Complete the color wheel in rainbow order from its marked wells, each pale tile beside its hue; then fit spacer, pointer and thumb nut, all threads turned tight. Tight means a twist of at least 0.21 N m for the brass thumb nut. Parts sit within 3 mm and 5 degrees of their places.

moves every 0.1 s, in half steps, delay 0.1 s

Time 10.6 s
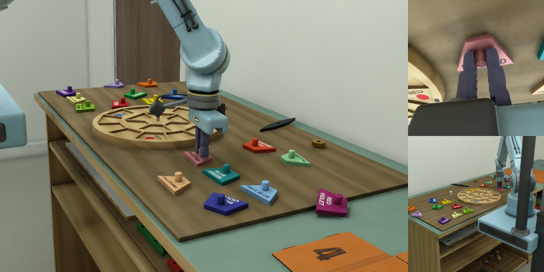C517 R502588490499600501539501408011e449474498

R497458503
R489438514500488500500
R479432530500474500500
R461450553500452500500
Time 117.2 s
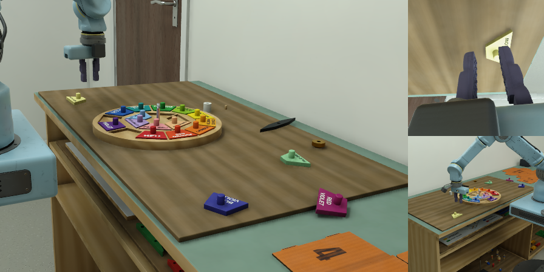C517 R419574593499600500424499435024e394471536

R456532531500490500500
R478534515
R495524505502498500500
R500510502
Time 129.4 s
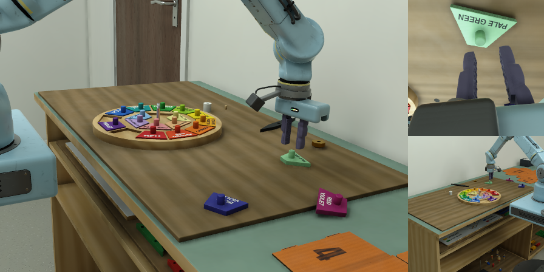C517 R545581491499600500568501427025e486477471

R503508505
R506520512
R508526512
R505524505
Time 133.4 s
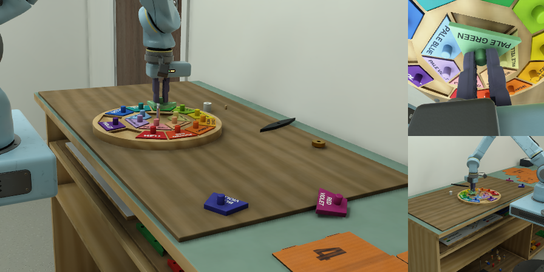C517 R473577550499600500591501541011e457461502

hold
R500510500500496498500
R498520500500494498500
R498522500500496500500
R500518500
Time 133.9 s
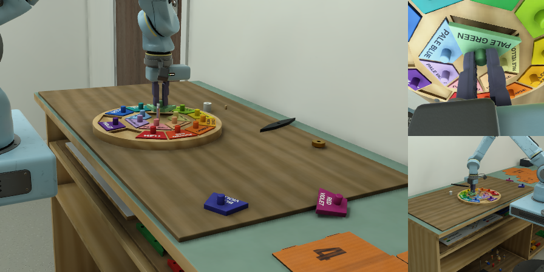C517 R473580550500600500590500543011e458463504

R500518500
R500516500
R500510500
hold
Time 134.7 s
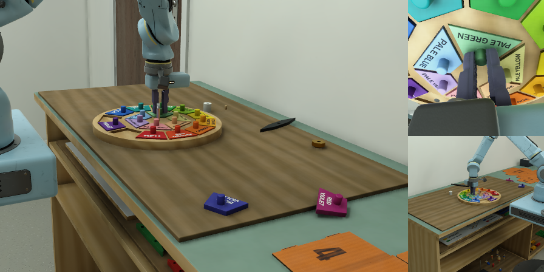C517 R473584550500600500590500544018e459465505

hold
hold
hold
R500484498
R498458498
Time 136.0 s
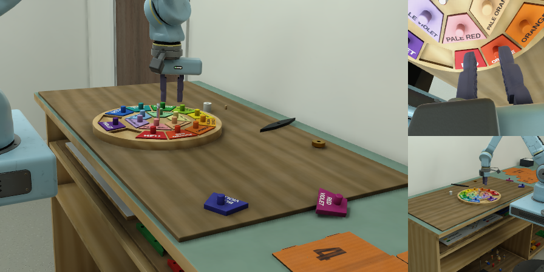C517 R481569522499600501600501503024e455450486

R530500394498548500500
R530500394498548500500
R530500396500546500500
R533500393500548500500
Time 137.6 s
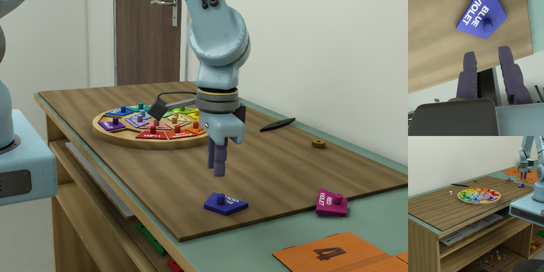C517 R508577436499600500524501403024e468455442

R501528496
hold
hold
hold
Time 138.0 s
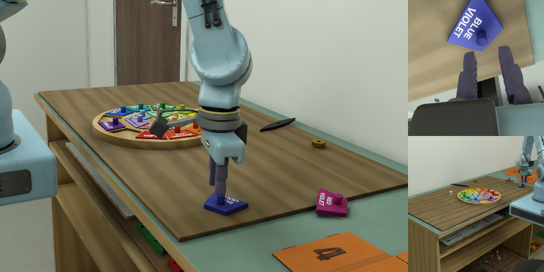C517 R508581435500600500524501403024e471457441

R507512504
R516524504
R514528503
R504522499500502500497
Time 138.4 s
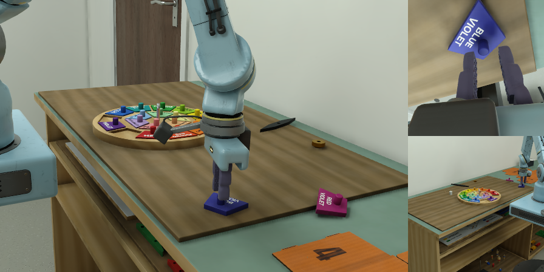C517 R510585436499600500524500403024e474460441

R498516498
R500510498500500500477
hold
R500502500
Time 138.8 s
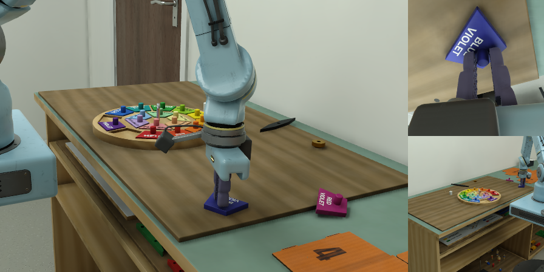C517 R510587436499600500524501403012e475462441

hold
R500498500
R500480500
R498458502500498500500
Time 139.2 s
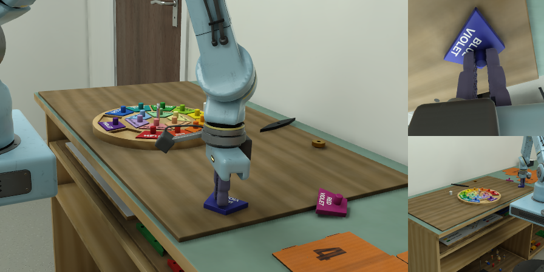C517 R510586436499600500524501403011e475461441

R491440514500492500500
R481434530500482500500
R466448558500466500500
R451472581500452500500
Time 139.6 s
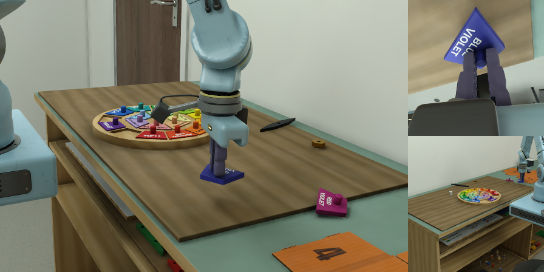C517 R506573442500600500537500407011e465451445

R446490592500444500500
R444498594500444500500
R444502594500444500500
R443500596500444500500
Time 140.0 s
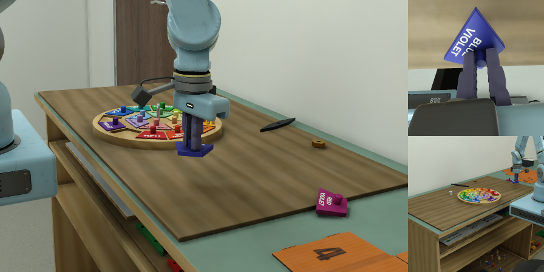C517 R493572463500600500572500431011e459447455

R442500593500444502500
R442500593502442502500
R444500594502444500500
R444500592500446500500
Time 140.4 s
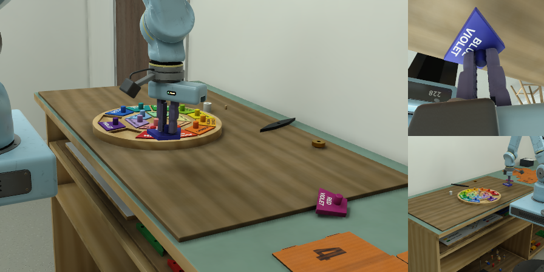C517 R481572482499600500594501466011e455445466

R443500596500444500500
R443500596502444500500
R442500593502444500500
R442500593500444500500
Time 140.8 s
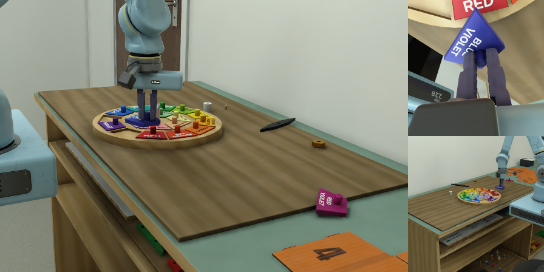C517 R468572503500600500600500508011e450445479

R444500594500444500500
R444500594500444500500
R446500594500444500500
R444502592500446500500
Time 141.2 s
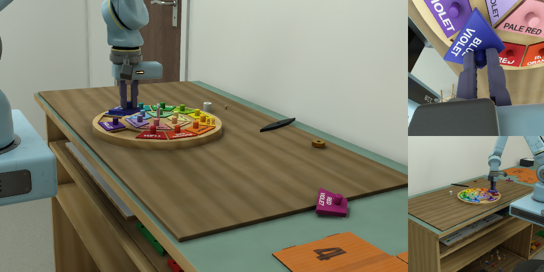C517 R455572523500600499587500549011e445446490

R451508581502452500500
R460514565502460500500
R476522540500474500500
R490524518500490500500
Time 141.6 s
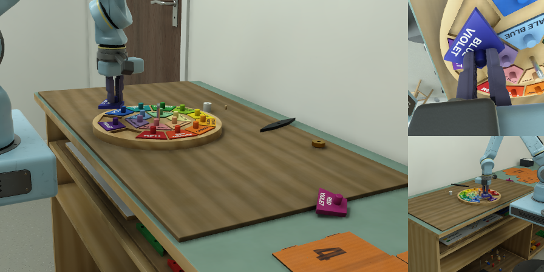C517 R446575537500600499569500572011e443451500

R496516507
hold
hold
hold
R500510498500498500500
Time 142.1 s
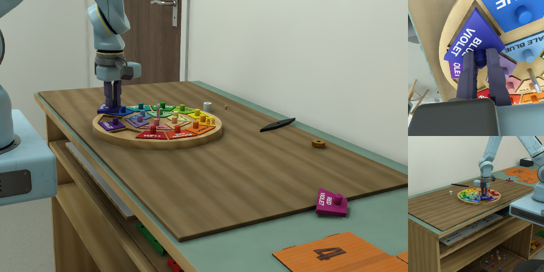C517 R446577538500600500569500573011e444452502

R500522498
R500524498500498500500
R502520498
R500516500
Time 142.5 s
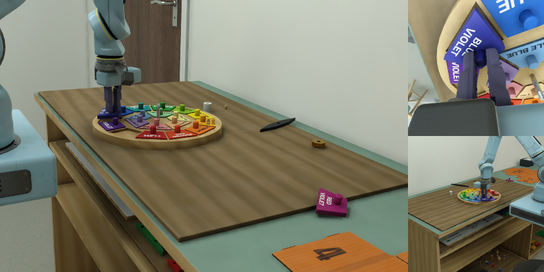C517 R446581537500600500568500574011e444455506

R500516502
R500510500
hold
hold
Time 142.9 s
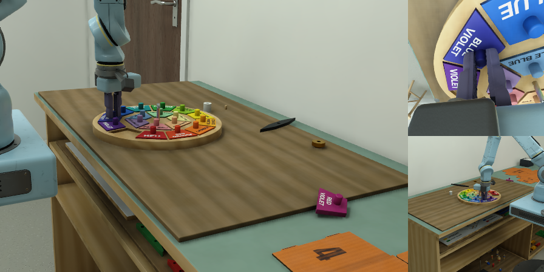C517 R446584537500600500568500574011e444456508

hold
R500500500500500500513
hold
hold
hold
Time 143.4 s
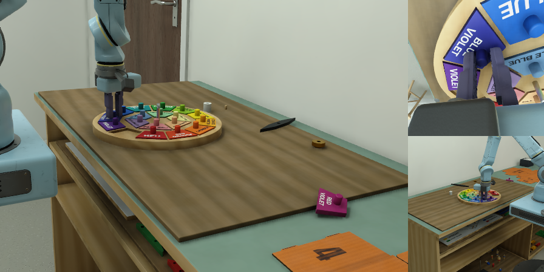C517 R446584537500600500568500574021e444456508

R500486500
R498458498
R509446486500506500500
R532456468502516500500
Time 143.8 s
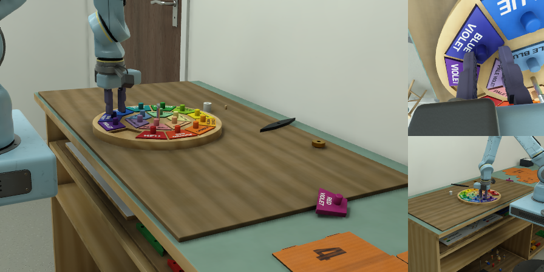C517 R446578537500600500568500573024e444451501

R554476453503526503500
R568488438503532503500
R573496433503534503500
R575500433503536503500
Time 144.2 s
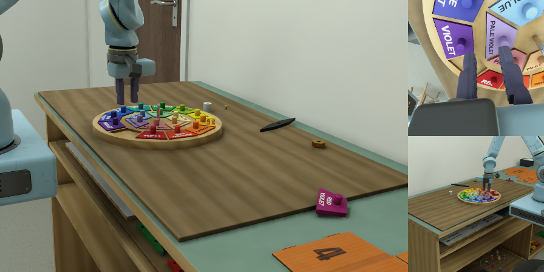C517 R458573526499600502581500558024e450448488

R575502433502536502500
R577500432501536504500
R577500432503538505500
R577500432503538503500
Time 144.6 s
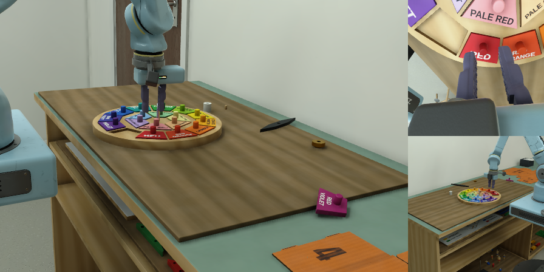C517 R475573512497600505594501534024e459449474

R574500435502536502500
R575500433501536504500
R575500433503534505500
R577500432503536505500
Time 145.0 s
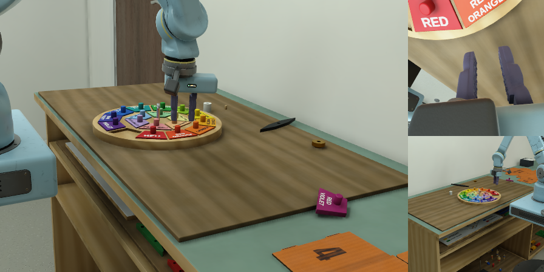C517 R492573497495600508600504507024e466452461

R577500434501536504500
R575500433501536506500
R575500433501536506500
R575500433501536504500
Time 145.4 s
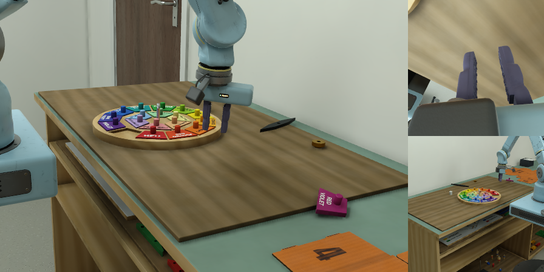C517 R506573485494599510598508483024e470455453

R575500433501536504500
R575500433503536507500
R577500434503534507500
R577500434501534506500
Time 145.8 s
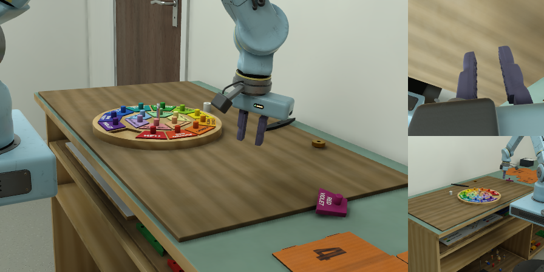C517 R523573470492599513590513457024e475462444

R575500433501536506500
R575500433500536508500
R575500431500536508500
R577504434498536508500
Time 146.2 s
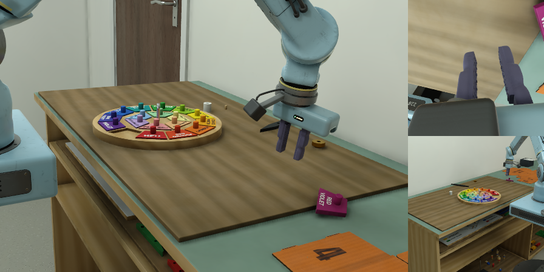C517 R542573454490598517572518433024e484473437

R567514441499532506500
R554530453501526504500
R536536469502516502500
R518536486500508502500
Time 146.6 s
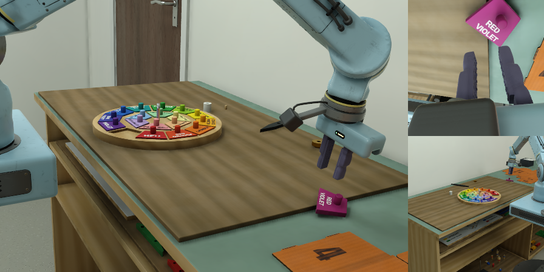C517 R555577442490598519555522419024e491486433

R505526497
hold
hold
hold
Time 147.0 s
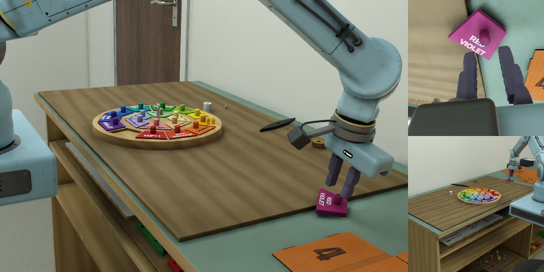C517 R557582441489598519553522418024e492489433

R507512504
R513526507502500500500
R510528509
R503522505502500498497
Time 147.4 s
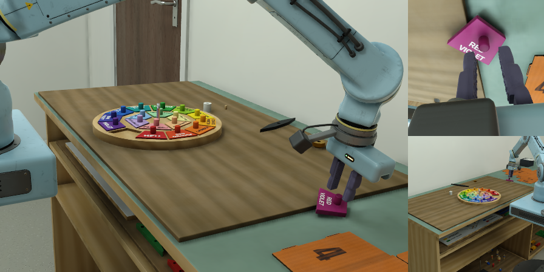C517 R558585442489597519553522418024e494493434

R500514502500500498500
R500512500
hold
R500502500
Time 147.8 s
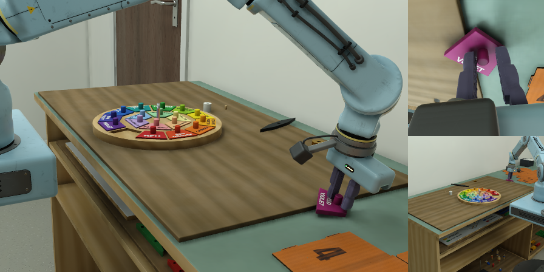C517 R558588443490597520553522418021e494494434

R500500500500500500478
R500500500
hold
hold
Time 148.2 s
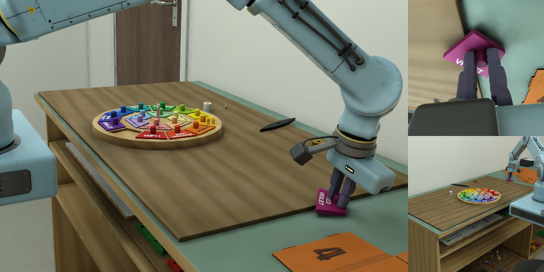C517 R558588443490597520553522418012e494494434

R500496500
R500478500
R498458502
R488440508500496500500
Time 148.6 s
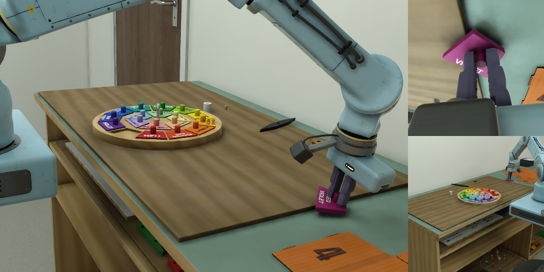C517 R558586443490597520553522418011e494493434

R476434517498490498500
R453446534499482496500
R433466550499476494500
R421486560497470493500
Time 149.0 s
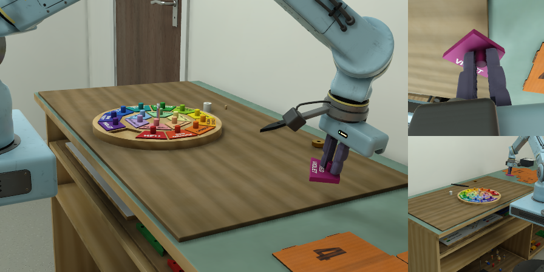C517 R551573448490598518561520424011e486476436

R418496561497468493500
R418500561499470494500
R418500561499470494500
R418500563497468493500
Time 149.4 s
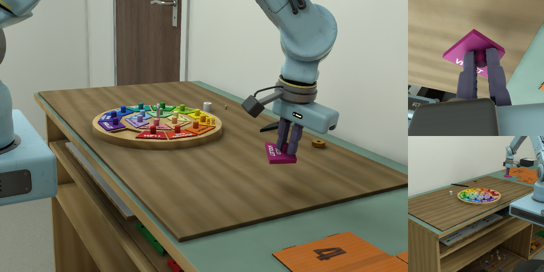C517 R533572461492599515578515439011e477464442

R418500561497470493500
R419500559497470495500
R418500561497468495500
R418500563497468495500
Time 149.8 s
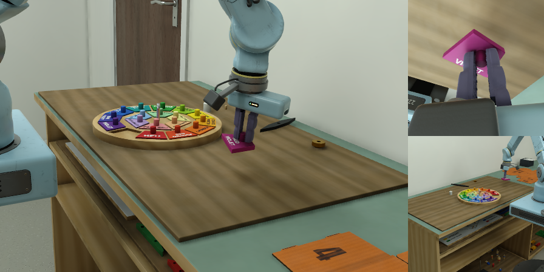C517 R517572472494599512589511456011e472458447

R416500563497470495500
R418500561497470495500
R420500562497468495500
R418500561497468495500
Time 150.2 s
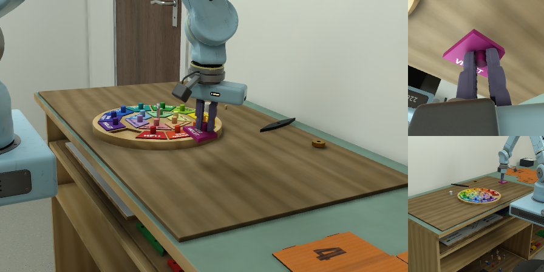C517 R499572486496600508597506478011e465452457

R418500561497470497500
R418500561497470497500
R418500561495470497500
R418500561495470497500
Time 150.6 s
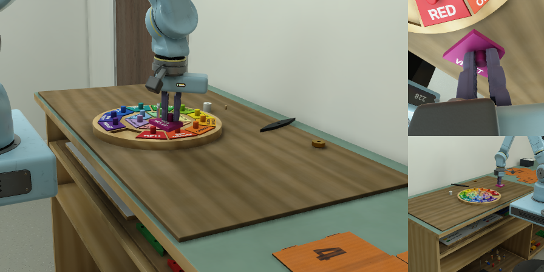C517 R481572499497600505600503502011e458448470

R421502560497470497500
R431508552497472497500
R443514542498478500500
R465520527498486500500
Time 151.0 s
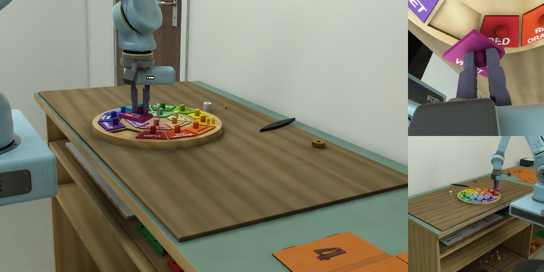C517 R464573511499600501597500524011e449446484

R485524511
R495516503500498500500
hold
hold
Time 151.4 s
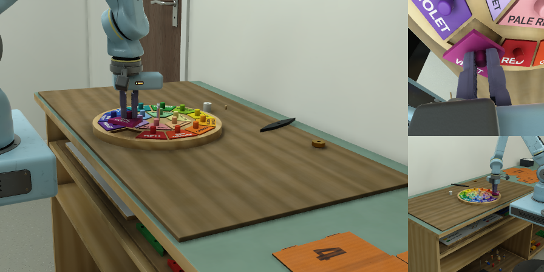C517 R459577515500600500595500530011e448448491

hold
R500512502
R500524502500502500500
R500526502
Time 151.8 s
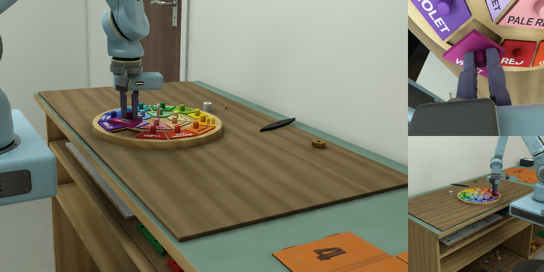C517 R459578515500600500595500530011e448449492

R500520500
R500516500
R500516500
R500510500
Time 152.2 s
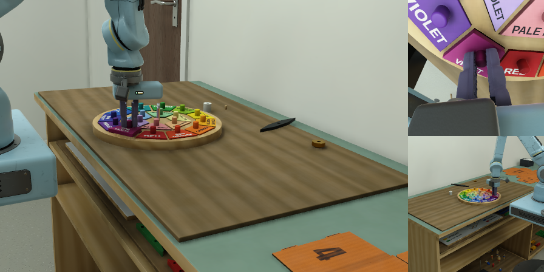C517 R459583515500600500596500529011e450453497

hold
hold
R500500500500500500513
hold
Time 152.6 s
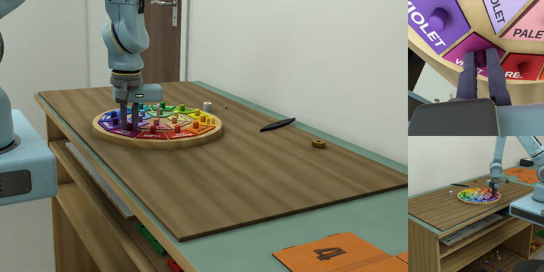C517 R459584515500600500596500529011e450453498

hold
hold
R500496500
R498472500
